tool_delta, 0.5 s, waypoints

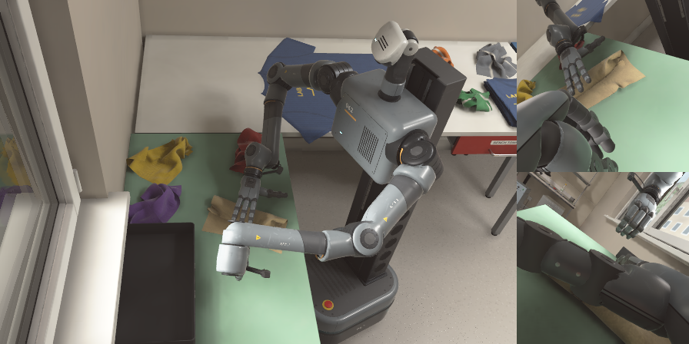R 75 1364 1107, -8 91 -42, -19 -42 -89, 96, tips 124 1 32, 33 143 96, 6 153 101, -22 145 97. L 44 1251 808, -1 100 -4, -11 -4 -99, 7, tips 17 -35 124, 25 -58 125, 6 -58 124, -14 -59 121. Base. Camera 2133, 6 72 70, 100 -8 0

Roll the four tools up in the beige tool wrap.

R498468489500500500500t500500500i500500500m500499500r500500500 L500500500500500500500t501501500i500499500m500500500r500501500
